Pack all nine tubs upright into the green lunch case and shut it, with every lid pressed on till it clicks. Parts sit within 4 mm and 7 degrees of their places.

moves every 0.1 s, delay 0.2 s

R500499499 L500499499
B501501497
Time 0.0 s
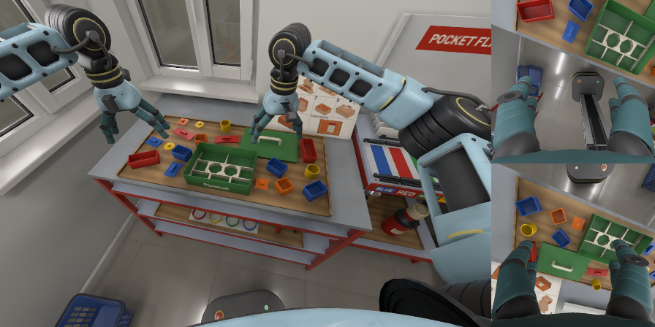C551 R521589352500600500401500485112t519434631i519566631m481566631r481434631e583551309 L430580342500600500599500515112t519566631i519434631m481434631r481566631e395536274 E492550

B503505489
R501500499 B507510477
B511515464
L499501500 B514520454
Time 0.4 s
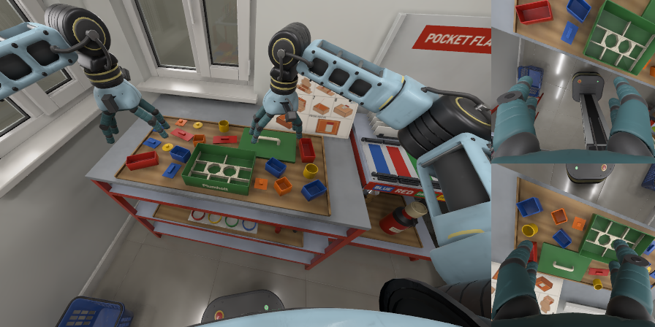C551 R521588352500600500401500485112t519434631i519566631m481566631r481434631e582551310 L430580343500600500599500515112t519566631i519434631m481434631r481566631e395536275 E492550

B517524445
B520527437
B523530429
B524532424
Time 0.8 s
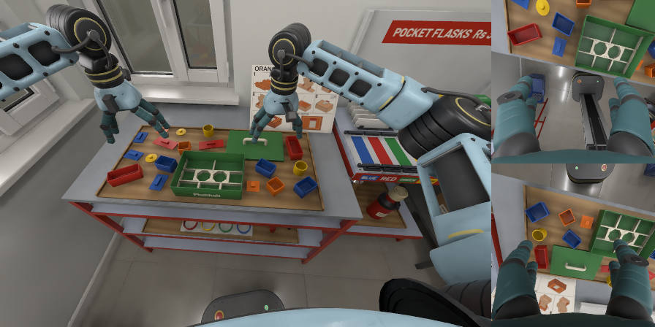C551 R522589352500600500401500485112t519434631i519566631m481566631r481434631e583551309 L430580343500600500599500515112t519566631i519434631m481434631r481566631e396536275 E492550

B525533421
B526533420
B526533420
B525532423
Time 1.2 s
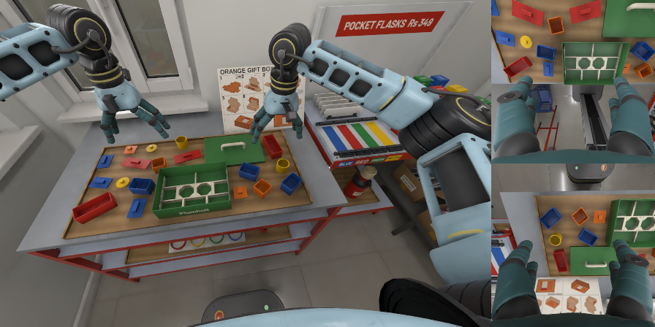C551 R522589352500600500401500485112t519434631i519566631m481566631r481434631e582551311 L430580343500600500599500515112t519566631i519434631m481434631r481566631e396536271 E492550

B523530427
B521528433
B519525440
R501499498 B516522448
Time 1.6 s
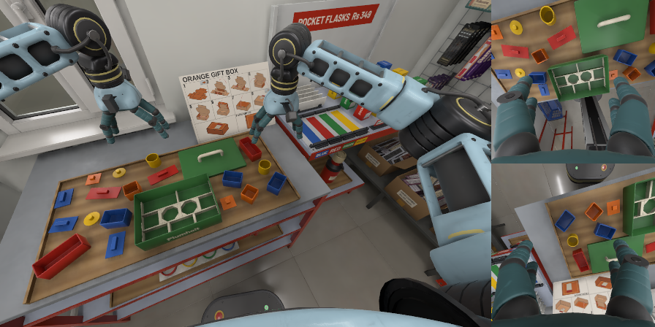C551 R522589352500600500401500485112t519434631i519566631m481566631r481434631e583551310 L430580342500600500599500515112t519566631i519434631m481434631r481566631e396536271 E492550

B513518458
B509513470
B505508482
hold
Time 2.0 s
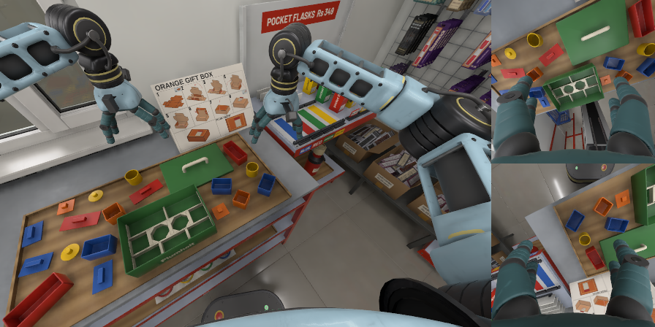C551 R522589351500600500401500485112t519434631i519566631m481566631r481434631e583551308 L430580342500600500599500515112t519566631i519434631m481434631r481566631e396536274 E492550

hold
hold
hold
hold
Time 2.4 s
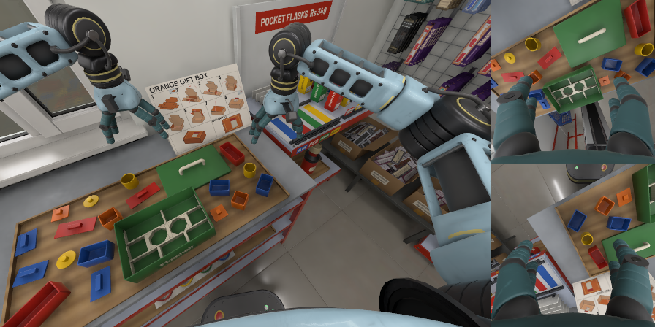C551 R521588352500600500401500485112t519434631i519566631m481566631r481434631e583551309 L430580342500600500599500515112t519566631i519434631m481434631r481566631e395536275 E492550

hold
hold
hold
hold
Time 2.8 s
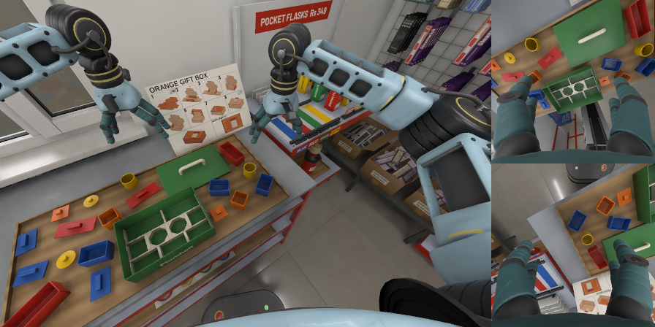C551 R521589352500600500401500485112t519434631i519566631m481566631r481434631e583551309 L430580342500600500599500515112t519566631i519434631m481434631r481566631e396536274 E492550

R500502499 L501502499
R500509499e498509501 L500509499e502510502
R500519499e498519501 L500519499e502519502
R501527499e499528500 L500527499e501528501
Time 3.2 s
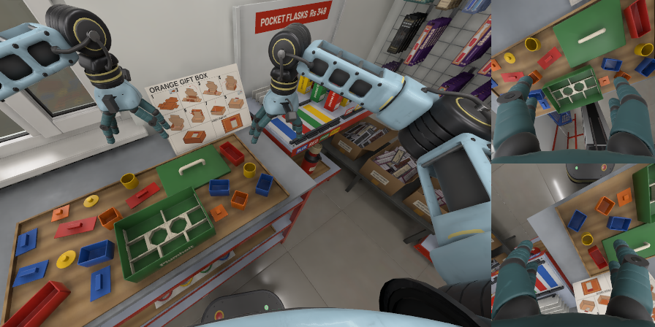C551 R521589352500600500401500485112t519434631i519566631m481566631r481434631e583551309 L430580342500600500599500515112t519566631i519434631m481434631r481566631e395536275 E492550

R501532499e499531500 L500532499e501531501
R501533499e499532500 L501533499e501532502
R500531499e499530501 L500531498e501530501
R500525498e498528501 L500525498e502528502
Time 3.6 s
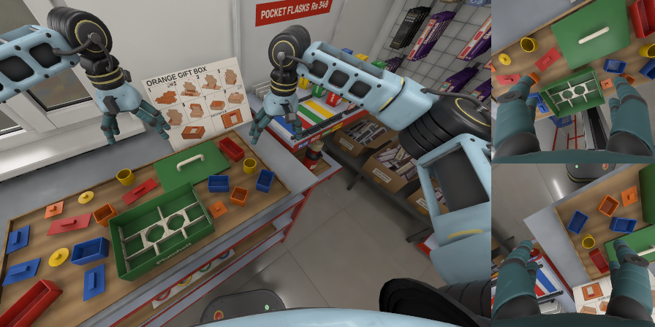C551 R521590352500600500401500485112t519434631i519566631m481566631r481434631e583550309 L430582342500600500599500515112t519566631i519434631m481434631r481566631e395535275 E492550

R500517498e497522501 L500517498e502522502
hold
hold
hold
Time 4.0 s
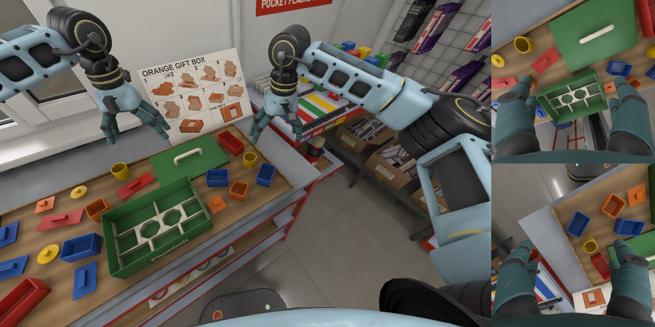C551 R521589352500600500401500485112t519434631i519566631m481566631r481434631e583551309 L430580342500600500599500515112t519566631i519434631m481434631r481566631e395536274 E492550

hold
E508501
E531504
E564508
E596512
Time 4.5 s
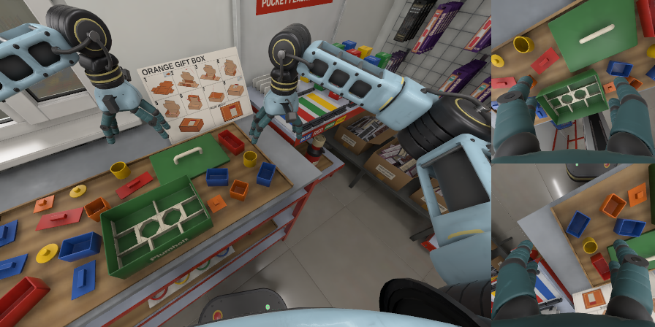C551 R525589351500600500401500488112t519434631i519566631m481566631r481434631e585551306 L434580345500600500599500512112t519566631i519434631m481434631r481566631e397536278 E494551

E616515
E619515
E602513
E570509
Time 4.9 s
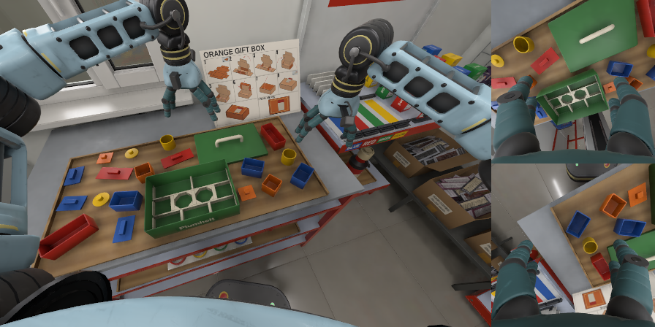C554 R567588334500600500403500525112t519434631i519566631m481566631r481434631e607550271 L480579362500600500597500475112t519566631i519434631m481434631r481566631e421535313 E515553

hold
hold
hold
hold
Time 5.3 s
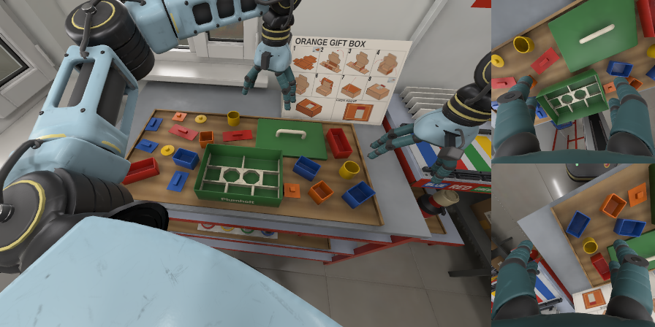C556 R594587311500600500415500552112t519434631i519566631m481566631r481434631e613550239 L519579363500600500585500448112t519566631i519434631m481434631r481566631e448535334 E532556

hold
hold
R505499496 L494502501t500498500i500502500m500502500r500497500
R512499491 L487505505500499500500t500488500i500512500m500512500r500488500
R522500484 L473511511500497500500t500488500r500488500
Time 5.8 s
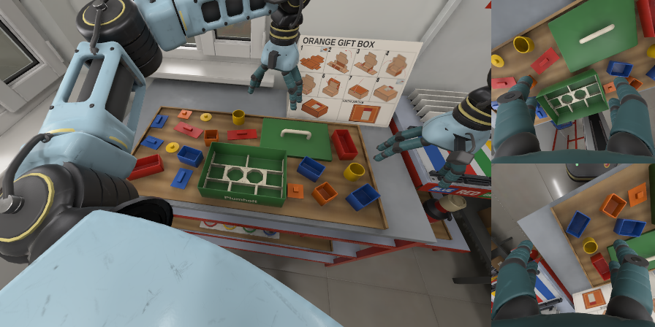C556 R596587310500600500415500553112t519434631i519566631m481566631r481434631e613550237 L519579363500600500585500447112t519565631i519435631m481435631r481565631e449535334 E533556

R530500479 L461516517500495500500t500489500i500511500m500511500r500489500
R536500475 L448521522500494500500t500489500i500511500m500511500r500489500
R539499474 L440524526500493500500t500489500i500511500m500511500r500489500
R540499473 L435525528500493500500t500489500i500511500m500511500r500489500
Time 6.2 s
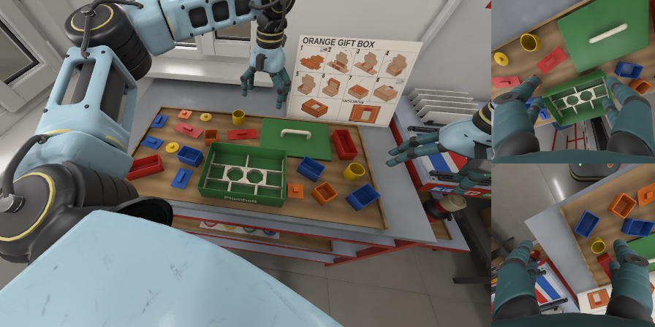C556 R604587304500600500415500553112t519434631i519566631m481566631r481434631e616550231 L509584368500600500587500450088t519552631i519447631m481447631r481552631e440538334 E533556

R539499474 L434526529500493500500t500489500i500511500m500511500r500489500
R532500478 L433527529500493501500t500489500i500511500m500511500r500489500
R524500483 L434527529501493501500t500489500i500511500m500511500r500489500
R514500489 L433527529501493501500t500488500i500511500m500511500r500489500
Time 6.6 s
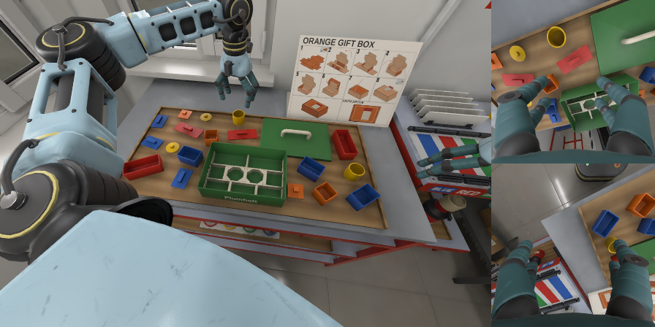C556 R617587297500600500415500553112t519434631i519566631m481566631r481434631e619550222 L488592377501600499590499457062t519538631i519460632m481460632r481540631e427543331 E533556

L434527529501493500500t500488500i500512500m500512500r500488500
L433527529500492500500t500492500i500512500m500512500r500488500
L433527529500492500500t500494500i500506500m500506500r500494500
L434527529501492501500i500506499m500506499r500494499e492506495
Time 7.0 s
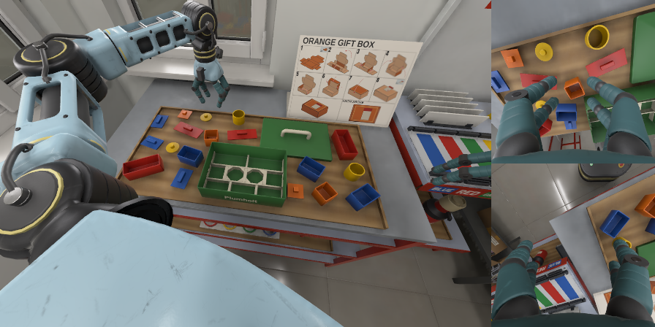C556 R620587294500600500415500553112t519434631i519566631m481566631r481434631e620550219 L464602388501600499594499466033t519524631i519474632m481474632r481525632e418547327 E533556

L435526528501493501500t500494498i500507498m500507498r500493498e497505498
L439524526501494501500t500488496i500519494m500519494r500482494
L445521524501494501500t500496499i500505499m500505499r500495499
L457516518501495501500t500503501i500498501m500498501r500502501
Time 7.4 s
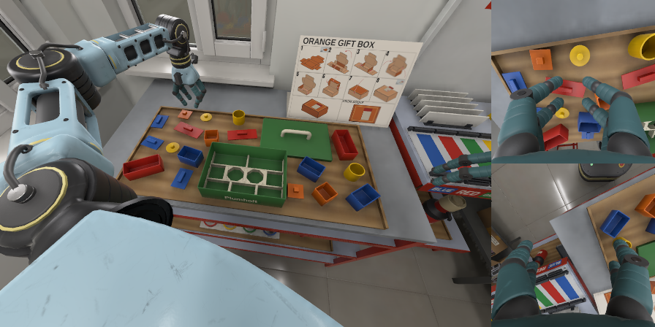C556 R620587294500600500415500553112t519434631i519566631m481566631r481434631e620550219 L443611398501600499596499474014t519515629i519485629m481485629r481515629e416549326 E533556

L471511512
L484505506r500506502
Lr500503501
hold
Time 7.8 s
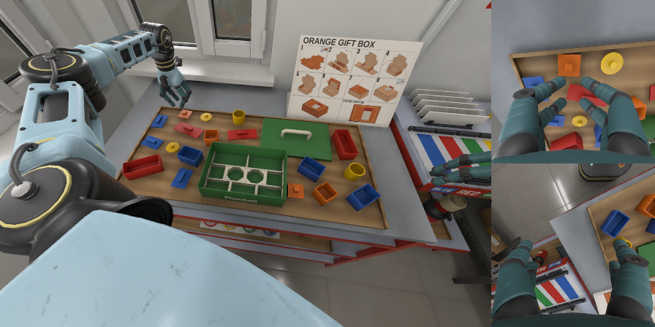C556 R620587294500600500415500553112t519434631i519566631m481566631r481434631e620550219 L433615402500600499597500477023t519520631i519481631m481481631r481519631e418551327 E533556

L501499499
hold
hold
hold
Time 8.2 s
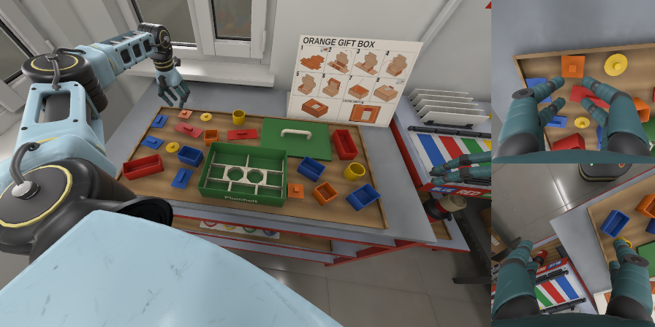C556 R620587294500600500415500553112t519434631i519566631m481566631r481434631e620550219 L433615402500600500597500477024t519520631i519480631m481480631r481520631e418551327 E533556

hold
R501499497 L500498497
hold
hold
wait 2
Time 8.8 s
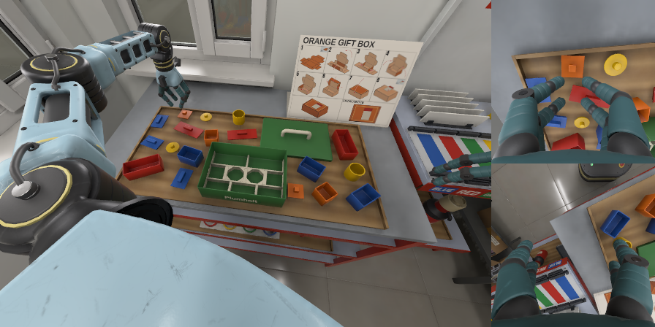C556 R621587294500600500415500553112t519434631i519566631m481566631r481434631e620550219 L433615402500600500597500477024t519520631i519480631m481480631r481520631e418551327 E533556

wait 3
L499505499500501500500
L498511500500503500500
L498520500
L499525500
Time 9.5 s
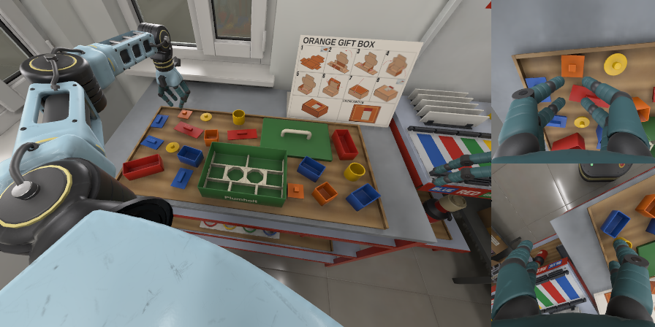C556 R621587294500600500415500553112t519434631i519566631m481566631r481434631e620550219 L433616402500600500597500476024t519520631i519480631m481480631r481520631e418551327 E533556

L500529499
L500529498
L500526498
L500522498
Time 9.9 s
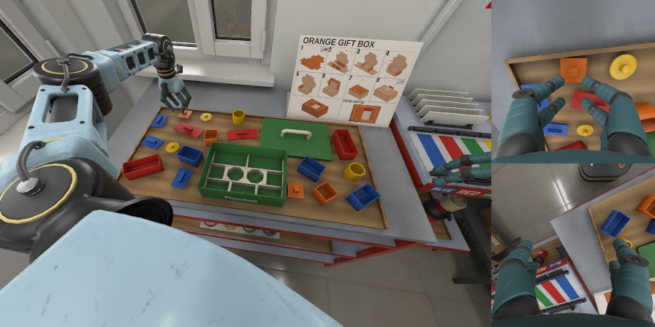C556 R621587294500600500415500553112t519434631i519566631m481566631r481434631e620550219 L432625402500600499597500475024t519520631i519480631m481480631r481520631e420554328 E533556

L500514499
hold
hold
hold
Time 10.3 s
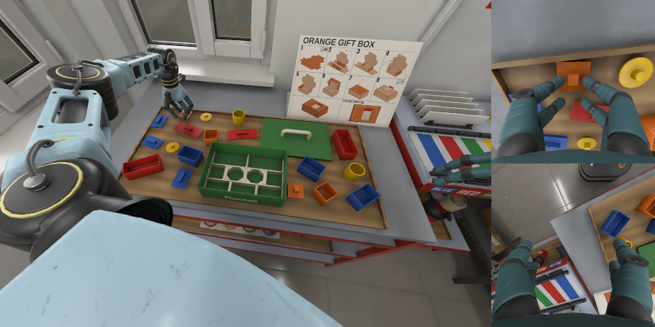C556 R621587294500600500415500553112t519434631i519566631m481566631r481434631e620550219 L432631402500600500597500475024t519520631i519480631m481480631r481520631e422557329 E533556

Lt500495500i500505500m500505500r500495500
Lt500491500i500509500m500509500
Lt500496500i500504500m500504500r500495500
Lt500495500i500505500m500504500r500495500
